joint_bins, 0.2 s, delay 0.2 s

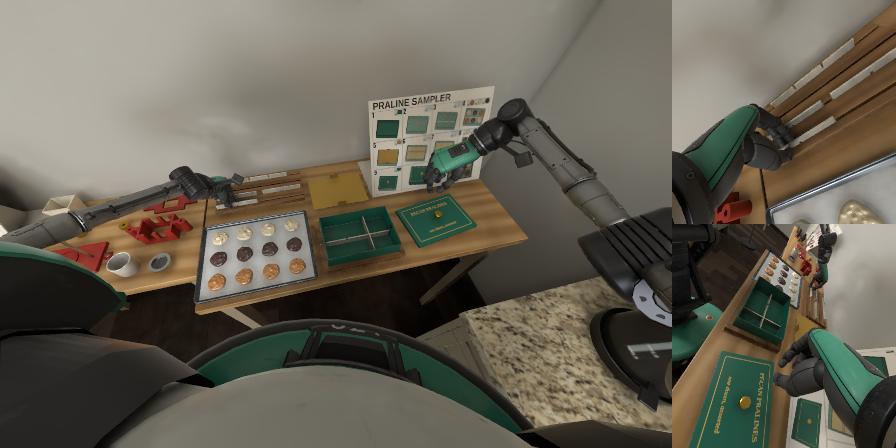R joints 58 30 -49 52 91 -89 -88, 534 -204 149, -1 0 -100, -18 98 0, 2, tips 15 34 124, 16 59 125, 6 43 74, -10 40 66, -22 39 60. L joints 31 64 -57 87 33 -43 61, 493 425 34, -1 1 -100, -93 -36 1, 6, tips 15 -36 124, 24 -57 126, 6 -57 126, -9 -40 66, -22 -39 59. Torso joints 422. Base. Head 8 56. Camera 73 10 609, 55 8 -83, 14 -99 0

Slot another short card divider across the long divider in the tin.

128 128 128 128 128 128 128 6 128 128 128 128 128 128 128 128 128 128 128 128 128 128 128 129 131 129 132 130 126 127 0 128 126 127 127 128 127 128 127 127 128 128 128 128 128 128 128 128 128 128 128 128
